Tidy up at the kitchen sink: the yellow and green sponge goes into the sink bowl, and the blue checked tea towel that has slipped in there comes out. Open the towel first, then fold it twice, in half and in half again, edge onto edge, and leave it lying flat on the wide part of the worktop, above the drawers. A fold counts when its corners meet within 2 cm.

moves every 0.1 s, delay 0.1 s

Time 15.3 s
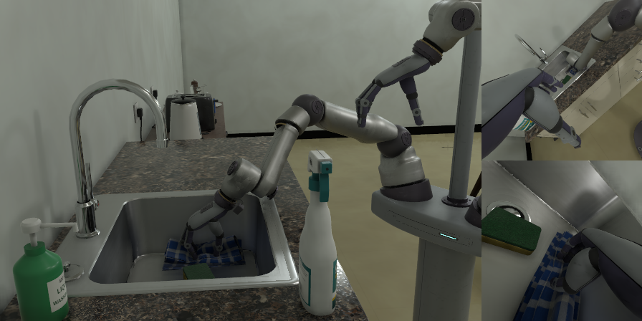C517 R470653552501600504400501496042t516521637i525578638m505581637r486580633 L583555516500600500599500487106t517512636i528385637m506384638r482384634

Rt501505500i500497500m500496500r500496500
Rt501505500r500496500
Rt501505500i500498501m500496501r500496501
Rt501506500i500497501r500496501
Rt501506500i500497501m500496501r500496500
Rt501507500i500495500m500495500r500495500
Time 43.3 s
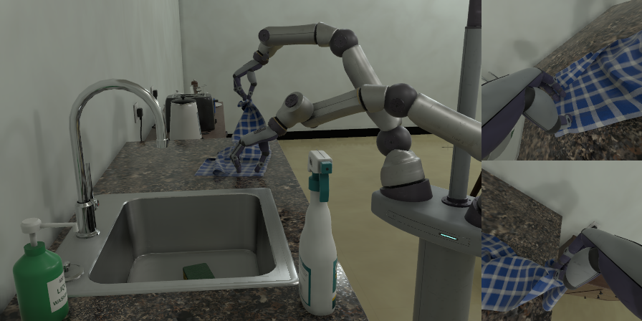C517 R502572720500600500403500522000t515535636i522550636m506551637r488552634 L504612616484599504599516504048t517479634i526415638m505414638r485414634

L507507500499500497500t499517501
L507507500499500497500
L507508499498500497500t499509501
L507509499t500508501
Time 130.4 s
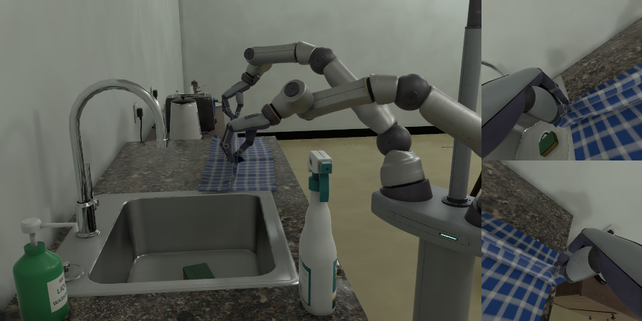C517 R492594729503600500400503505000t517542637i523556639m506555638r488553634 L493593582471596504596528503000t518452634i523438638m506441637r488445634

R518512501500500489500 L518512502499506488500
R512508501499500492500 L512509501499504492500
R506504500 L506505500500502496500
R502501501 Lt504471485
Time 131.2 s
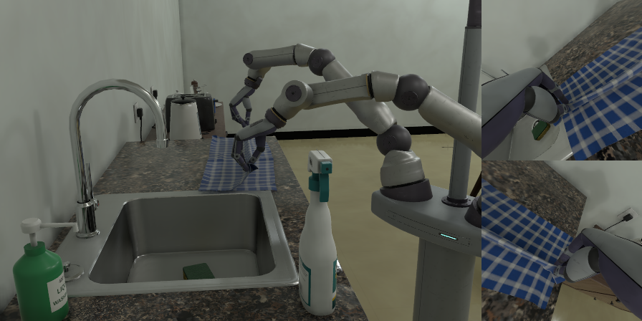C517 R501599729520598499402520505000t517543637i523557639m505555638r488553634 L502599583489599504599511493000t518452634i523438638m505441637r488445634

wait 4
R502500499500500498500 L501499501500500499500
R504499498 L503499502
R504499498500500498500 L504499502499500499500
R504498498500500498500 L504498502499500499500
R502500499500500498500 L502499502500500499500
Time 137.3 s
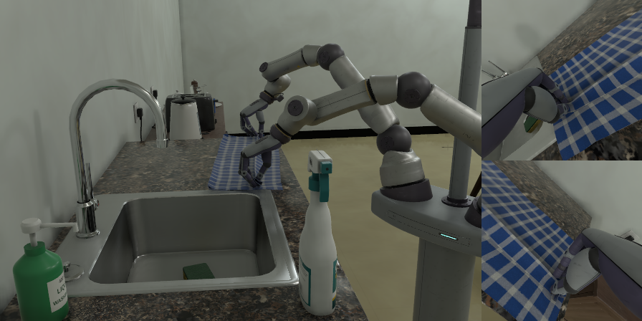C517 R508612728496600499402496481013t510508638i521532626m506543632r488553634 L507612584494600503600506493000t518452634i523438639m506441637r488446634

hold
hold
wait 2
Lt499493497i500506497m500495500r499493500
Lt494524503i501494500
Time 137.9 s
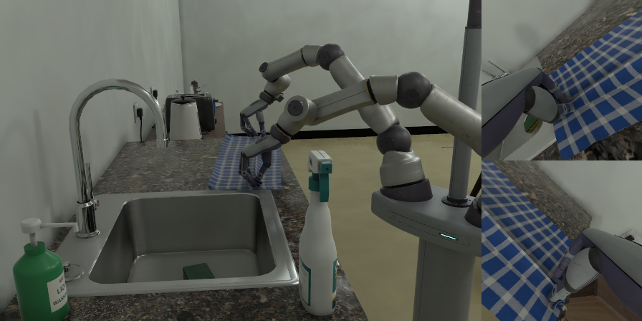C517 R508612728496600499402496482023t509498638i521532626m505543632r488553634 L507612585494600503600506493000t518452634i523438639m506441637r488446634

Lt493529504i500495500r499493500
Lt491535504i500497500r499494501
Lt492531502m500499501
Lt492527500
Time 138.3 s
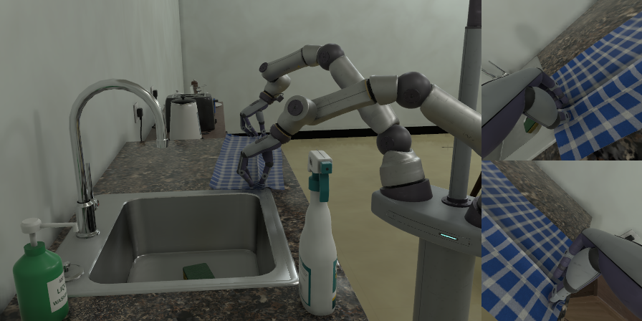C517 R508612728496600499402496482024t509497637i521532626m506543632r488553634 L507611585494600504600506493025t514476639i524433638m506436637r487437634

Lt492525497r500499500
Lt491524495
Lt492520495
hold
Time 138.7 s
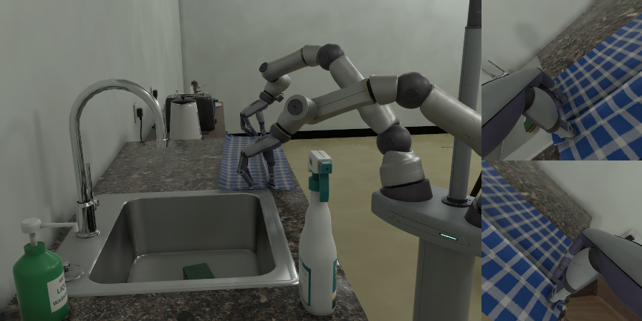C517 R508612728496600499402496482024t509497637i521532626m505543632r488553634 L507612585495600503600505493053t510504637i524434638m506436638r487435634

hold
hold
hold
R500499501 L500498499
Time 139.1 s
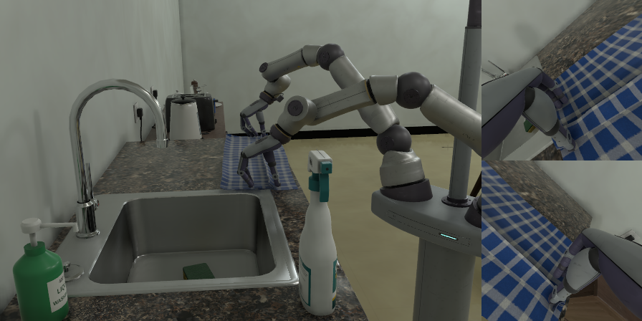C517 R508612728496600500402496481025t508496637i521532626m506543632r488553634 L507612584495600503600506493061t506513634i524434638m505437638r487436634

R500494500 L500493499
R499487499 L499486500
R498482497500501501500 L499482502
R494483492500504500500 L497484504500501499500
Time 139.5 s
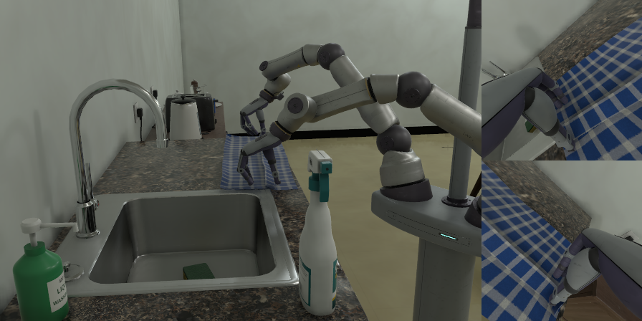C517 R507609728496600499402496481026t506495637i521532626m506543632r488553634 L507608584495600503600506493062t505513634i524434638m506436638r487436634

R490488487500505499500 L496489505500502499500
R490493488500505499500 L497494505500503499500
R494495491500504500500 L498496504500502499500
R497497495
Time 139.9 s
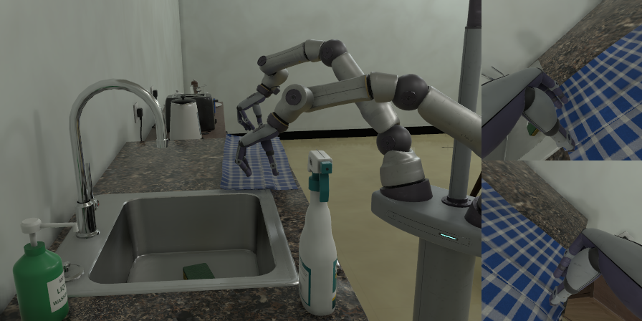C517 R504604724497600500401497488026t506495637i521532626m506543632r488553634 L506604586496600503599504490062t505513634i524434638m506436638r487436634

hold
L500500501
hold
Lt499501500i501493500m500492500r499492500
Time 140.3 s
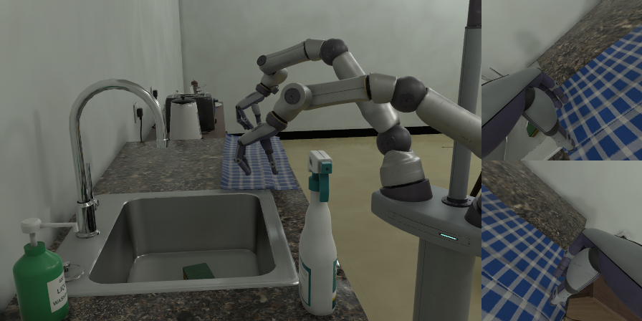C517 R503603723496600500401496489026t506495637i521532626m505543632r488553634 L506604587497600503599504490062t505513634i524434638m506436638r487436634

Lt498511495m500493499
Lt498517492i501484503m500490501r499486503
Li501484502m500484504r499484503
Li501484501m500484504r499484502
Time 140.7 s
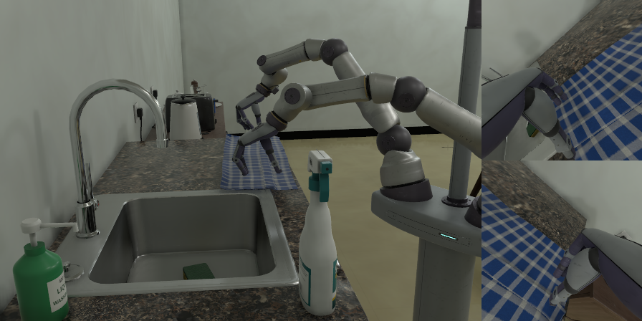C517 R503603723496600500401496489026t506495637i521532626m506543632r488553634 L506604587497600503599504490086t503526628i525421640m505426638r486423636

Li502484500m500484503r499484501
Li502484499m500483501r499484500
Li502484498m500484500r499484499
Li501487498m500486499r498484498
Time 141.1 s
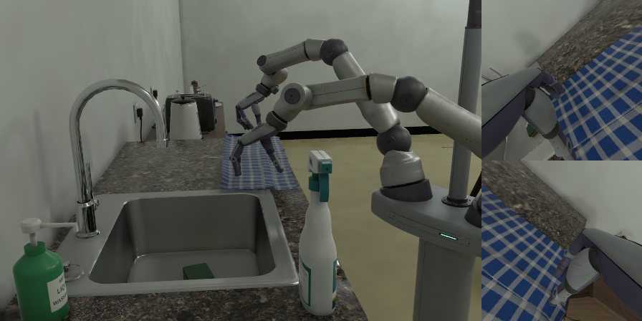C517 R503603723496600500401496489026t506495636i521532626m506543632r488553634 L506604587497600503599504490106t504528627i527398639m505401642r484399637

Lm500487498r498484497
Li501494499m500487497r499485496
Li501494499m500488497r499490497
Li501494498m500490497
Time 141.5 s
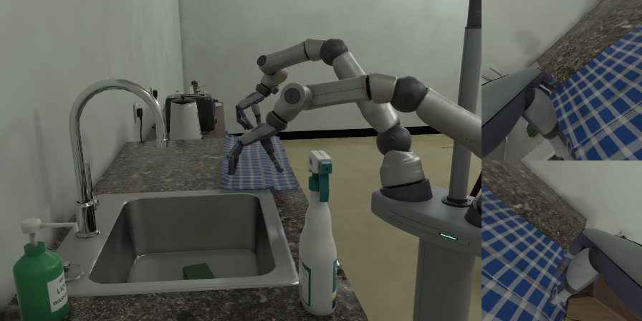C517 R503603723496600500401496489026t506495636i521532626m505543632r488553634 L506604587497600503599504490106t503528627i528387638m506385639r482381633

Rt507515501i501512506m500515504r499514501 Li501493498
R499501499500501499500t510518500i504541513m500543507r496540501 L500501500500499500500
R499501499500501497500i505555510m500539505r497533500 L501501501499498499500
R498501498501501495500i504541504m500524501r498519498 L503502503499497499500
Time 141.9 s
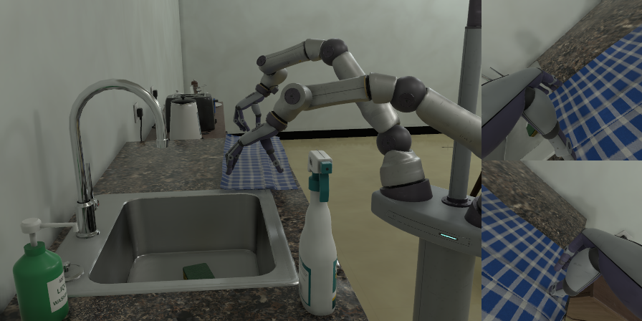C517 R503604722498600500401498490038t514510637i523558637m506572638r486579636 L506604587497600503600504491106t504528627i529381636m505379637r482379632

R497501498501502494500i502521499m500511499r500505498 L504502505500496499500
R496501497501502493500m500506500 L504502504500495499500
R496502497500502493500i500502500 L504503504500494498500
R497502497500502493500 L505503504500494498500
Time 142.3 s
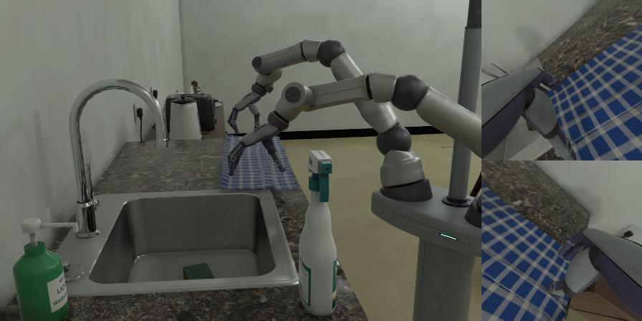C517 R502604721508600500401508493060t516513636i526590638m506590638r485590634 L508605589499600503600501499106t503528627i529380635m506379637r482379632

R497502497501502493500 L505503505500495498500
R497502497501502494500 L504503504500496499500
R497503498501502495500 L503504504500496499500
R499507499 L502507503500497499500
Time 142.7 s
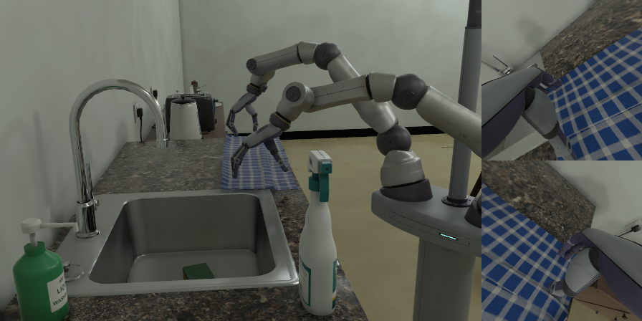C517 R501605720517599501401517496060t516513636i526590638m506590638r485590634 L510606590500600503600499505106t503528627i529380635m506379637r482379632

R499510499500500498500 L501510501
R500512500500500499500 L501512500
R500512500 L501511500
R500509500 L500509500
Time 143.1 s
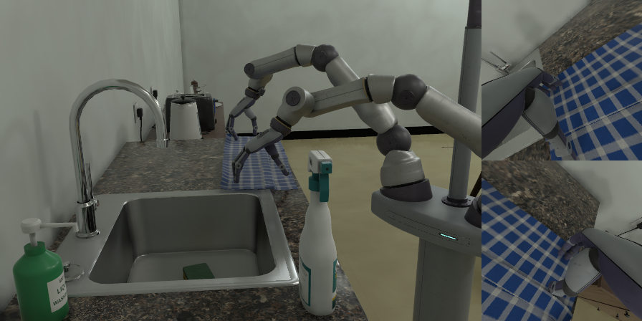C517 R501609720519598501402519496060t516513636i526590638m505590638r485590634 L510611591501600503600499507106t503528627i529380635m506379637r482379632

R500506500 L500507499
R500504500
hold
hold
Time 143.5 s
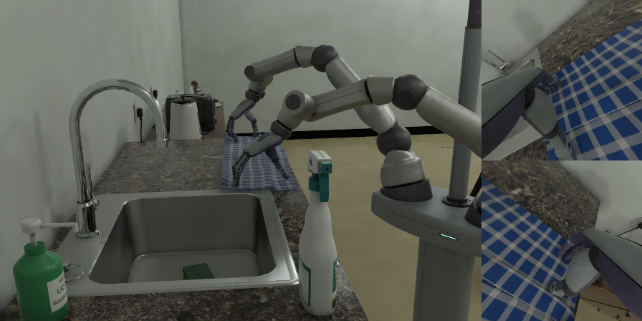C517 R501611720518598501402518496059t516513636i526589638m505589637r485590634 L510612591501600503600499507106t503528627i529380635m506379637r482379632

R501503500
Rm500502501
R502503500 L501502500
R505503500i500501500m500502501 L504502501
R512504500i500501500 L512502501
R520504501 L520503501
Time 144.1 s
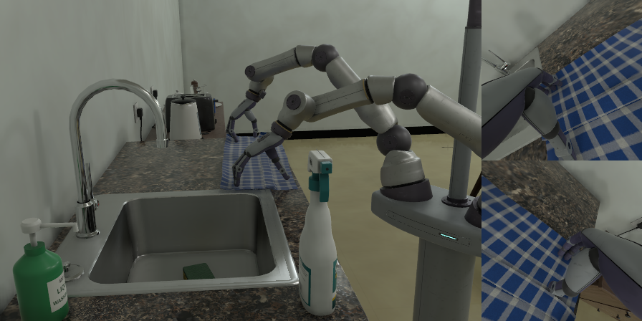C517 R502611720518598501402518497060t516513636i526589638m506590638r485590634 L511613591501600503600499507106t503528627i529380635m505377637r482379632

R526504501 L526502501
R528504501 L529502501
R530504501 L530502501
R530504501 L530502501
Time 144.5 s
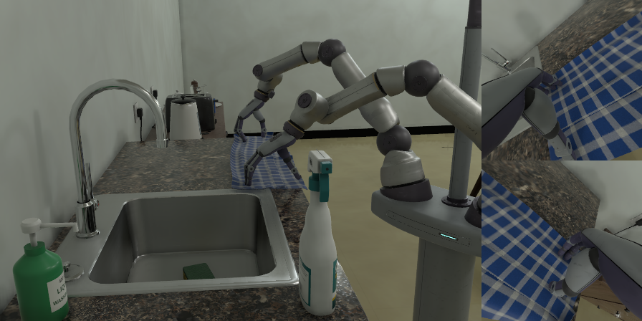C517 R511611720518598501402518497061t516513636i526590638m505590638r485590634 L521613591500600503600500507106t503528627i529380635m505376636r482379632

R530504501 L530502500
R529503501i500499500 L530502501
R530503501 L530502501
R529503501 L529502501
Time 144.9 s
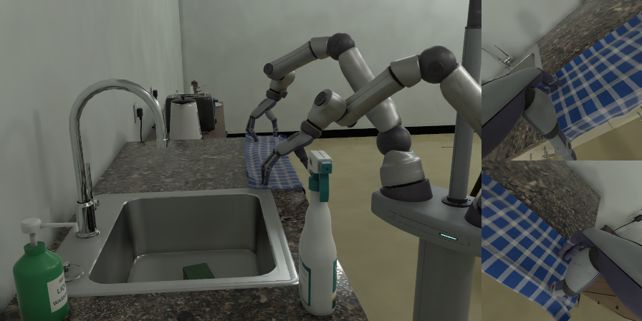C517 R524611721517598501402518497061t516513636i526590638m505590638r485590634 L535613592500600503600500507106t503528627i529380635m505376636r482379632

R523503501 L524502501
R517504501 L517502501
L509502500m500502501
R504503499
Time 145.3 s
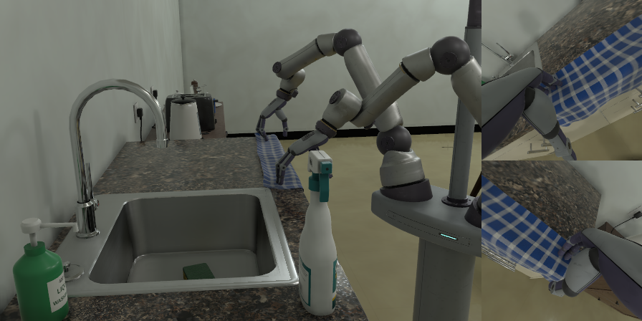C517 R532611721518598501402518497060t516513636i526589638m505590638r485590634 L543613592500600503600500507106t503528627i529380635m505376636r482379632

hold
Rm500500501
hold
R502504500
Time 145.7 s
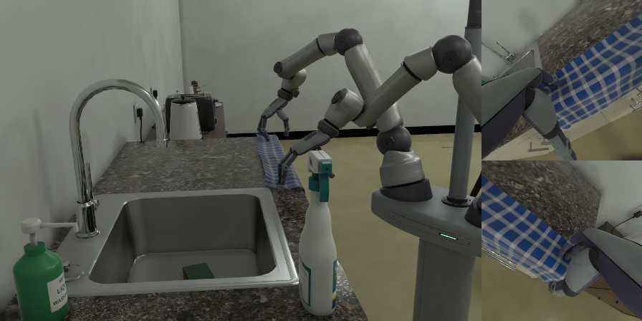C517 R533611721518598501402518497060t516513636i526589638m505590638r485590634 L544613592500600503600499507106t503528627i529380635m506375637r482379632

hold
hold
hold
hold
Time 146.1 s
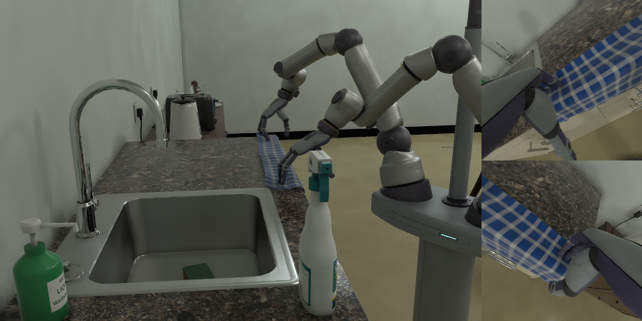C517 R533611721518598501402518497060t516513636i526589638m505590638r485590634 L544613592500600503600499507106t503529627i529380635m506375637r482379632

hold
hold
hold
Rm500501500
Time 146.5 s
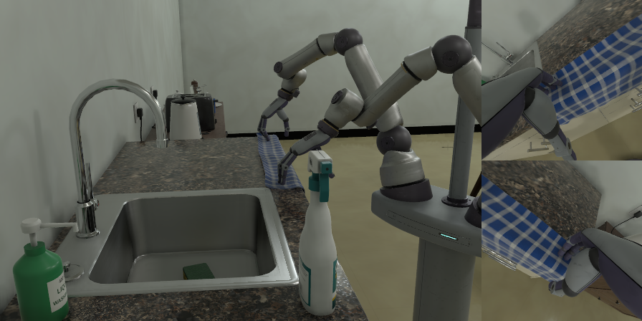C517 R533611721518598501402518497060t516513636i526589638m505589638r485590634 L544613592500600503600499507106t503529627i529380635m506375637r482379632

hold
hold
R501503500m500501501
hold
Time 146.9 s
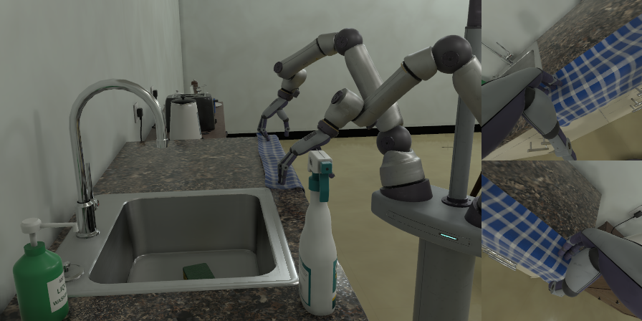C517 R533611721518598501402518497060t516513636i526589638m505590637r485590634 L544613592500600503600499507106t503529627i529380635m505375637r482379632

hold
hold
hold
hold
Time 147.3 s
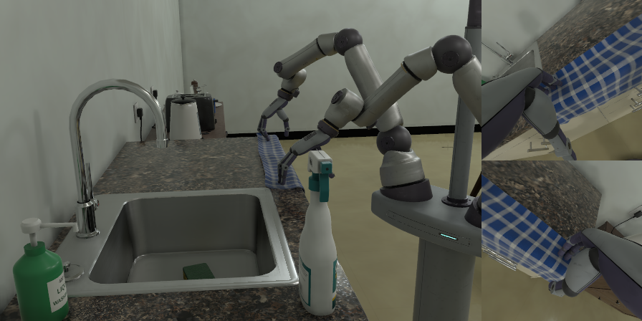C517 R533611721518598501402518497060t516513636i526589638m506590638r485590634 L544613592500600503600499507106t503529627i529380635m505375637r482379632

hold
hold
hold
Rm500502501
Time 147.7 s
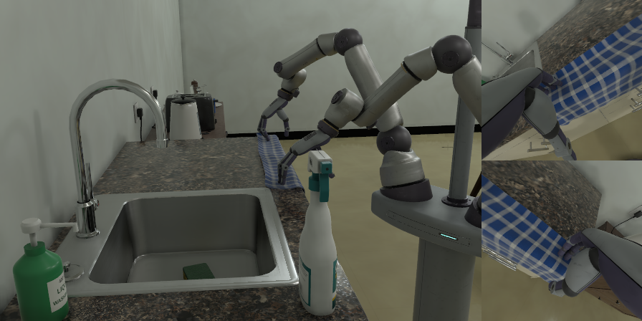C517 R533611721518598501402518497060t516513636i526589638m505590638r485590634 L544613592500600503600499507106t503529627i529380635m505375637r482379632

hold
hold
hold
hold
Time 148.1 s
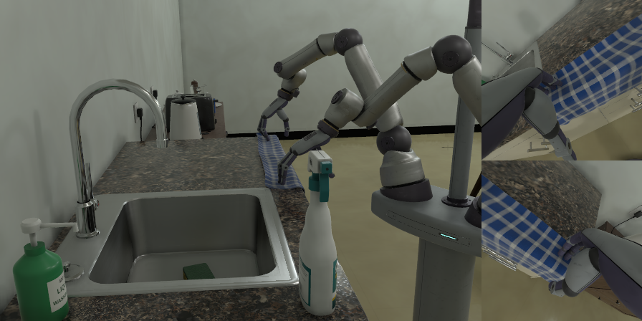C517 R533611721518598501402518497060t516513636i526589638m505590638r485590634 L544613592500600503600499507106t503529627i529380635m506375637r482379632

hold
R497503500 L496502499
R493504499 L492502499
R485503499 L485502499
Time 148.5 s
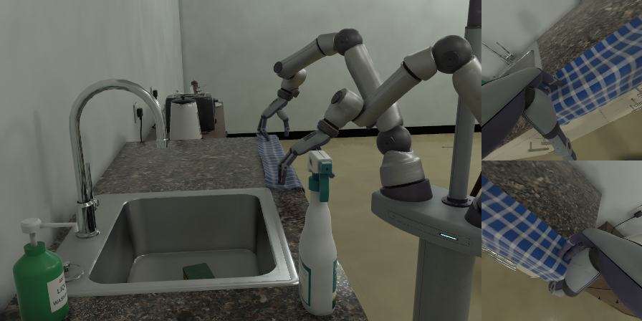C517 R532611721518598501402518497059t516513636i526589638m505589638r485590634 L543613592500600503600499507106t503529627i529380635m505377637r482379632

R479503499i500502500 L479503499
R474503499m500505501 L474503499
R472503498i500503500m500506501 L473503498
R471503498i500503501 L472503498
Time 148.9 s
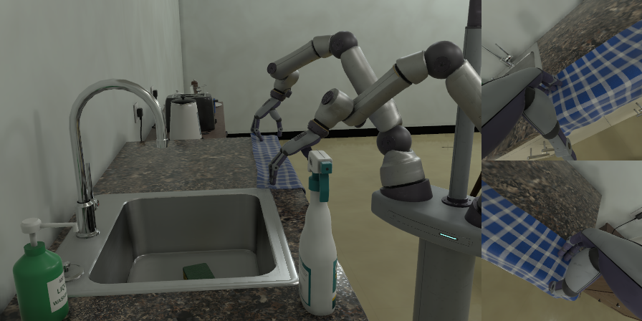C517 R523611721519598501402519497058t516513636i526588638m505587638r485590634 L534613592500600503600499507106t503529627i529380635m505379637r482379632

R471503498i500503501m500507501 L472503499
R471504499 L472503499
R471504498i500503500 L473503499
R472504498i500504500 L473503499
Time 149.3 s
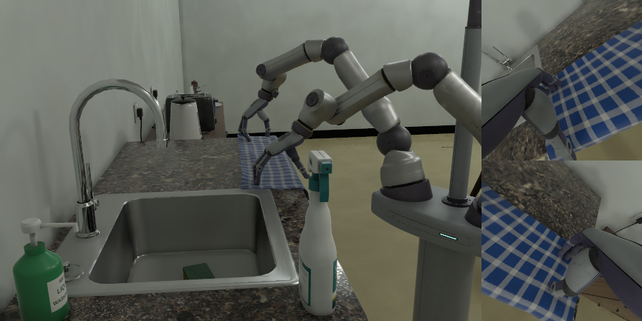C517 R512611721518598501402519497059t516513636i526588639m505590638r485590634 L524613591500600503600499507106t503529627i529380635m506379637r482379632

R472504498 L473503499
R473504499 L474503498
R476504499 L476503499
R482504499m500504501 L482503500
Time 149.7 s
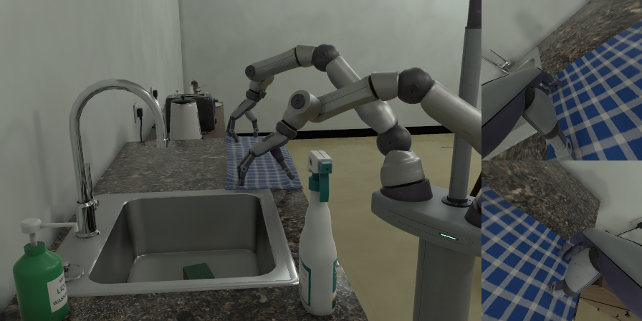C517 R499611720518598501402518497061t516513636i526590638m506590638r485590634 L511613591500600503600499507106t503529627i529380635m506379637r482379632

R488504498 L489503500
R494504499 L495503499
Ri500502499 L498503500
hold
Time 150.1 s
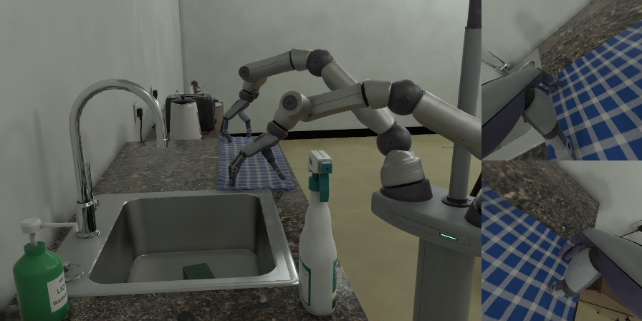C517 R495611720518598501402518497061t516513636i526590638m506590638r485590634 L507613591500600503600500507106t503529627i529380635m505378637r482379632

hold
R500498500t500503500i500498500m500499501r500497500 L503497500t513481510i499507503m500509501r501508501
R500492499500499499500t500505500i500495500m500496500r500495500 L505491501500501499500t513476510i499513503m500514501r501513501
R500485497500497500500m500495500 L507484504500504500500t510475508i499515502m500516500r501515501
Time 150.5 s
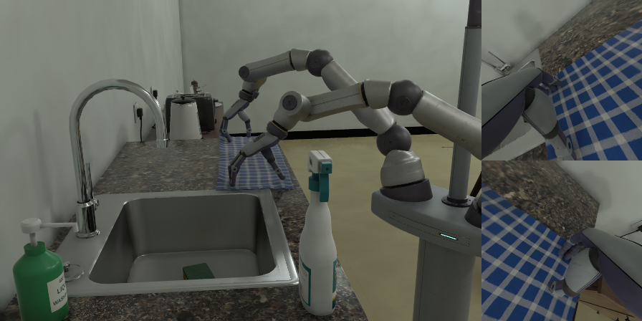C517 R495610720518598501402518497061t516513636i526591638m505591638r485590634 L507612591501600503600499507106t506526629i529382636m506380638r482381633

R499481495500494501500t500503500i500495500m500495499r500497500 L509481508500507501500t503485502i499512500m500511499r501513501
R499484492499491502500t501508499i500496500r500496500 L509483511499512502500t501487501i499510500m500511500r501513500
R499489489499488503500t500501500i500499500r500499500 L507488514499516503500t500489500i499511500m500512500r501512500
R499493488500487504500t501507500i500496500m500497500 L505492516499517503500t500491500i499511500m500512500r501511500
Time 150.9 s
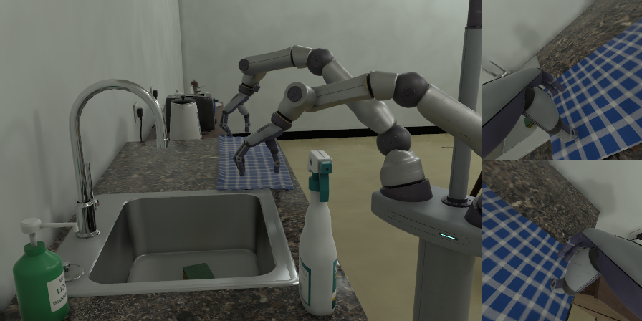C517 R494603717516599502402516486047t517521636i525584638m506585637r485584634 L511605595499600501600502493079t516496637i527401638m505400638r484402634

R498494487500487504500t500497501i500500501m500500501 L505492517499518503500t500492500i499510500m500512500r501511500
R498495487499487504500i500501500m500501500 L505492517500518503500t500491500i499509500m500505500r500505500
R499495488499486504500i500502500m500501500 L505492516500518503500t500492500i500505500m500505500r500505500
R499495488500486504500 L505493516499518503500t500500499m500502500
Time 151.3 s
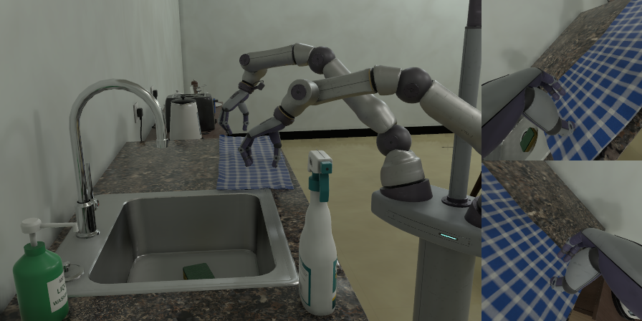C517 R493601712510599505406511469047t517520637i525583638m505584638r485584634 L513602601494600501595506470058t516487637i526412638m506412638r485413634

R499496487500486504500 L505494517499518504500t501488498i499509498m500508499
R499496485499486504500 L506496518498517505500t500498500i500501500m500502500
R498497484499486504500 L506497519498516506500t501488499i499507499m500503499
R497499482500486504500 L507499521497516507500t500504501i500497501m500498501
